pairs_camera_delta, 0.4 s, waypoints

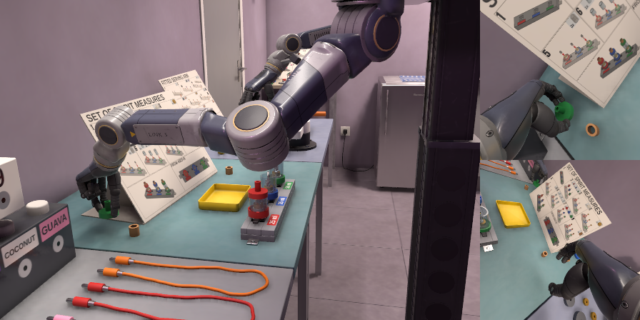R 61 -149 1428, 4 96 28, -94 13 -33, 53, tips 15 13 124, 24 80 125, 6 81 125, -10 40 66, -22 39 59. L -302 110 1024, 3 96 28, 71 18 -68, 37, tips 15 -20 124, 24 -72 126, 6 -72 125, -10 -42 56, -22 -42 51. Base. Camera 447, -4 -96 -28

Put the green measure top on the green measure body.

R: position x=+0 y=+0 z=+0 grip=+1 thumb thumb_x=+0 thumb_y=-1 thumb_z=+0 index index_x=+0 index_y=+1 index_z=+0 middle middle_x=+0 middle_y=+0 middle_z=+0 ring ring_x=+0 ring_y=+0 ring_z=+0 little little_x=+1 little_y=+0 little_z=+0 | L: position x=+87 y=-29 z=-3 rotation rx=+0.2 ry=+5.8 rz=+1.5 grip=-15 thumb thumb_x=+1 thumb_y=-15 thumb_z=-4 index index_x=-1 index_y=+9 index_z=-2 middle middle_x=+0 middle_y=+6 middle_z=-2 ring ring_x=+0 ring_y=+0 ring_z=+0 little little_x=+1 little_y=+0 little_z=+1 | base forward=+0 left=+0 turn_left=+0.0
